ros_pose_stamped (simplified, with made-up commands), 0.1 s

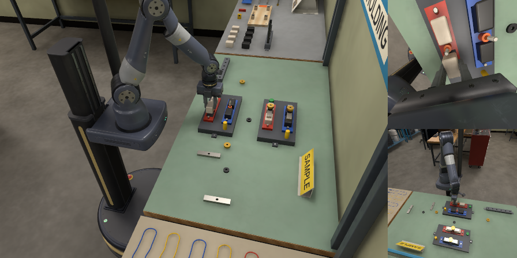R 370 182 924, 0 0 -100, 100 1 0, 31. Base. Camera 657 -912 1816, -24 70 -67, 96 27 -6
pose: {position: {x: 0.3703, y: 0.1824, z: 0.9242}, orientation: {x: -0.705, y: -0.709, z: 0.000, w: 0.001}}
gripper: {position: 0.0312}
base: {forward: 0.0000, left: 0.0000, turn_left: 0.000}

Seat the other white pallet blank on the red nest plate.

pose: {position: {x: 0.3706, y: 0.1822, z: 0.9125}, orientation: {x: -0.705, y: -0.709, z: -0.001, w: 0.001}}
gripper: {position: 0.0222}
base: {forward: 0.0000, left: -0.0001, turn_left: 0.000}
